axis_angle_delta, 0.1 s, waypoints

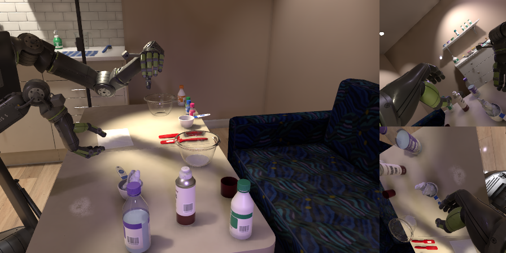R 520 133 906, 30 87 -39, 14 -45 -88, 26, tips 15 26 124, 21 67 125, 4 67 125, -12 68 122, -27 70 109. L 554 315 1063, 47 -56 -68, -42 54 -73, 50, tips 15 -14 124, 21 -79 125, 4 -79 125, -12 -80 122, -27 -81 109. Camera 1226 -417 1292, -53 76 -37, 82 57 0

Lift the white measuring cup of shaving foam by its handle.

right position: 0.7 0.3 -4.7; rotation: 0.23 0.97 -0.08 8.3; gripper: 2.5; thumb: 0.0 0.1 0.1; index: 0.0 0.0 0.1; middle: 0.0 0.1 0.0; ring: 0.0 0.0 0.0; little: 0.0 -0.1 0.0
left position: 0.6 -2.5 -3.8; rotation: 0.71 -0.47 -0.52 13.2; gripper: 5.0; thumb: 0.0 0.0 0.0; index: 0.0 -0.1 0.0; ring: 0.0 0.0 0.0
